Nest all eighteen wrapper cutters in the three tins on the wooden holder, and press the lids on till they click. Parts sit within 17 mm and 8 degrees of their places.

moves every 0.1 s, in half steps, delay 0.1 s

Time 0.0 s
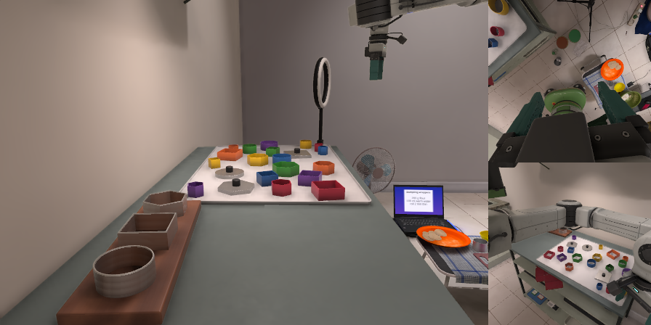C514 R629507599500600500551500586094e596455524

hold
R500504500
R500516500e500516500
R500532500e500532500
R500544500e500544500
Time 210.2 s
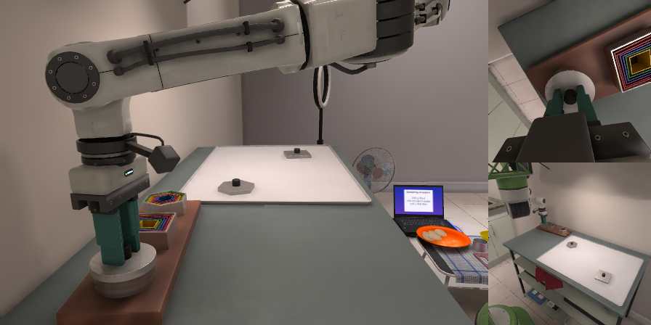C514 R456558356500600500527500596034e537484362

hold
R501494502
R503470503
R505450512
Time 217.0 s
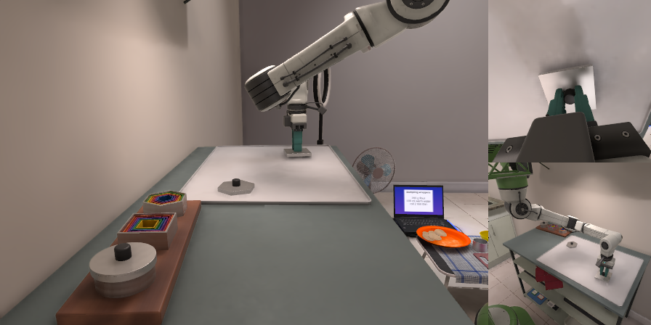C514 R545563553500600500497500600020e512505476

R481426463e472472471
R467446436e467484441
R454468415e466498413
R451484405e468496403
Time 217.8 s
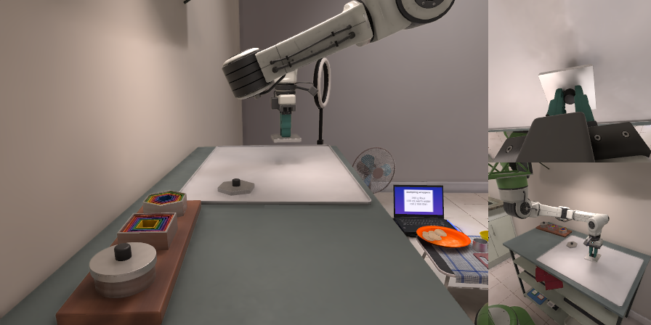C514 R529548522500600501497499600020e500498442

R450496403e501492390
R450496403e508490391
R450496403e517490392
R450496403e522486392
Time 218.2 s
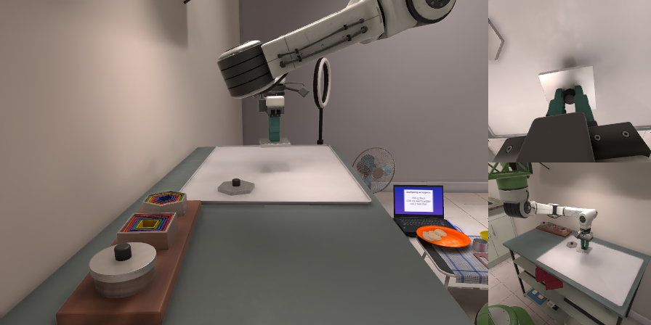C514 R518548502500600501498499600020e502496417

R450496403497502500500
R450496403
R450496403
R450496403500500500500e544480408
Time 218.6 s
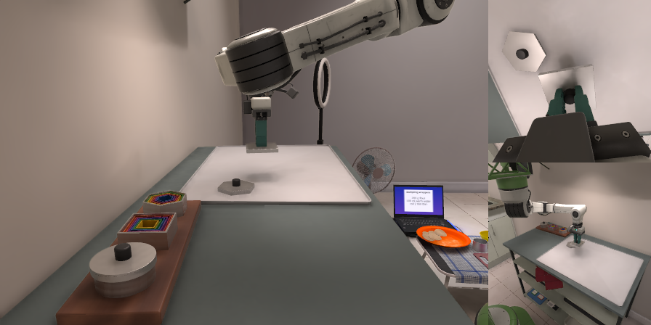C514 R507547481500600500499500600020e509493396

R448496405e547476414
R450496403e549478422
R450496403e550480430
R450496403e549482438
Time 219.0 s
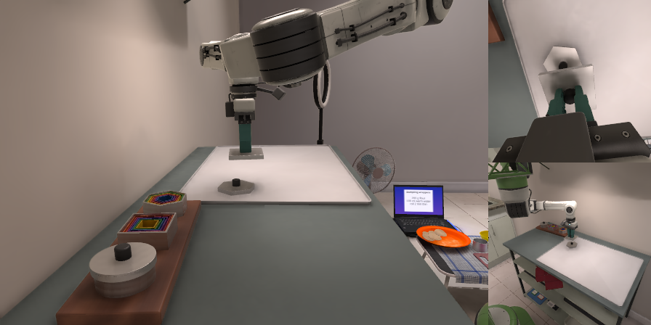C514 R496546460500600500499500600020e519489379

R448496405e547482445
R448496405500502500500e544480450
R450496403
R450494403
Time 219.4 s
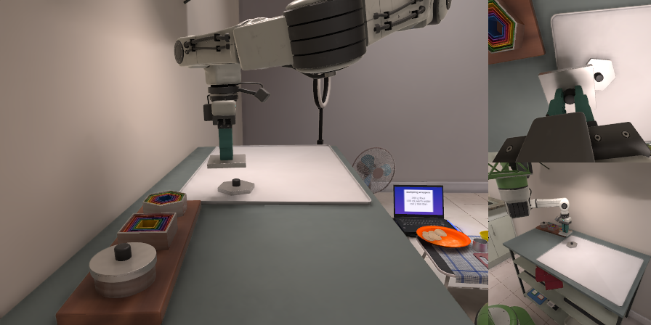C514 R485546440500600500500500600020e529485368

R450496403
R450496403
R450496403
R451496405
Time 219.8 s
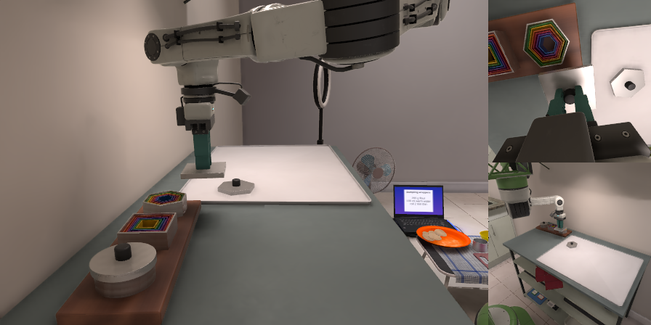C514 R474545419501600500500500600020e535483363

R451496405498502501500
R448496405
R452498409
R458502419
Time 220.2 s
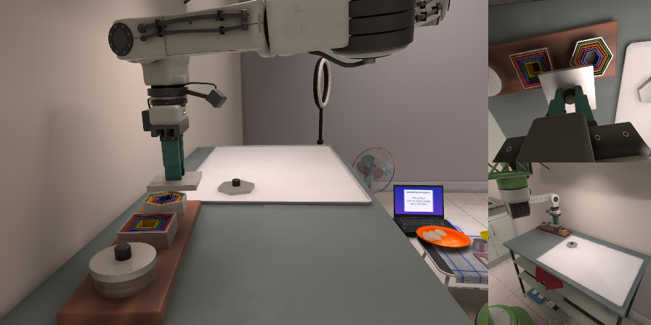C514 R463545398500600500501500600020e537482362

R466508437e493494504
R477518459e491498505
R487516479
R496508493
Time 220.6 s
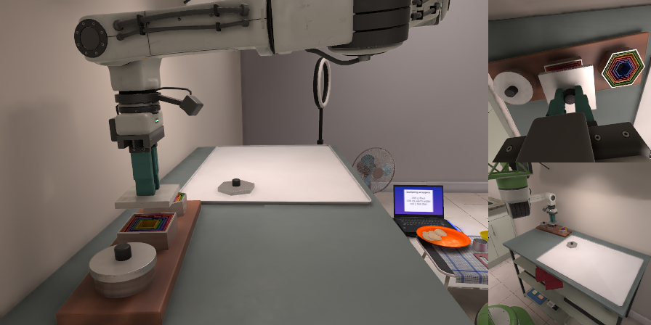C514 R457547386500600500501500600020e535482363

hold
hold
R500520500
R500538500
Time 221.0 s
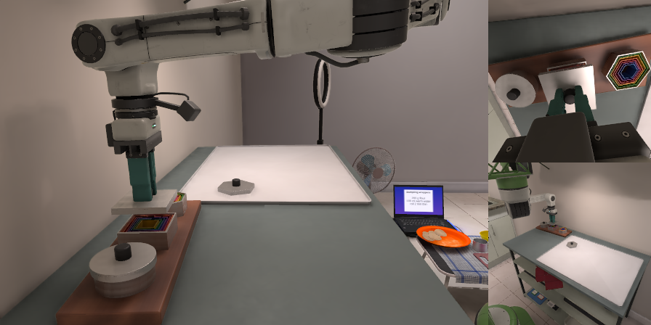C514 R456548386500600500501500600020e535483363

R500540503
R501528502
R500520500
R500516500
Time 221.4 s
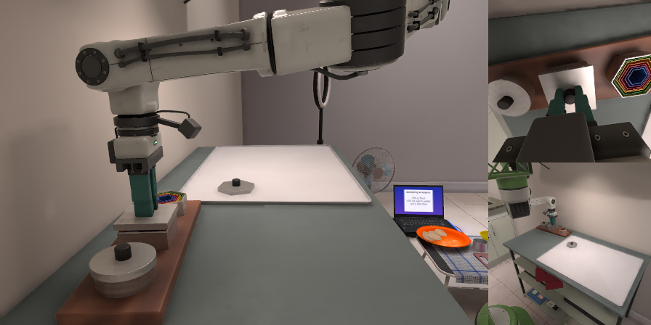C514 R456556386500600500501500600020e535487364

R500510500
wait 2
R500502500
R500506500
R501512502
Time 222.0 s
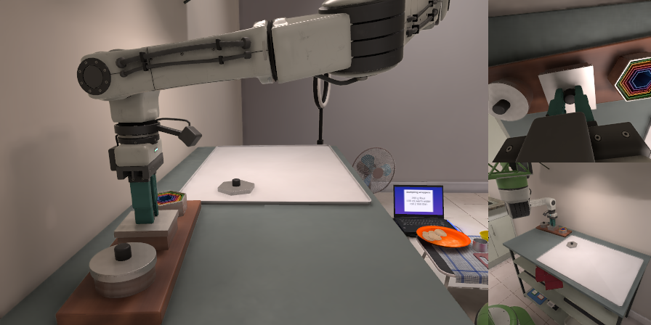C514 R456557386500600500501500600020e535488364

R501516502
R500520500
R500524500
R500528500
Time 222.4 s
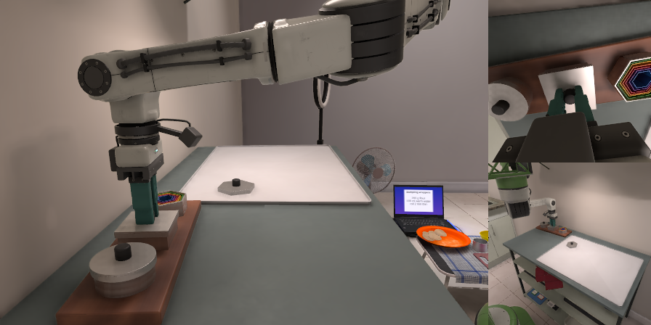C514 R456558386500600500500500600020e535488365

R500532500
R500536500
R500540500
R500502500
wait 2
